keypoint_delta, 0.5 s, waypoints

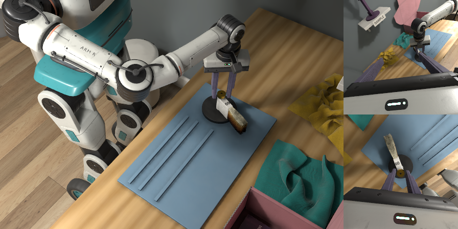R 153 945 820, 0 100 0, -100 0 -5, 35. L 208 654 1031, 32 60 -74, -95 21 -24, 128. Camera 1041, 0 79 61, 100 0 0

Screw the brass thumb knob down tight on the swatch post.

R500500500463500548537500450 L500500500500500499500500500
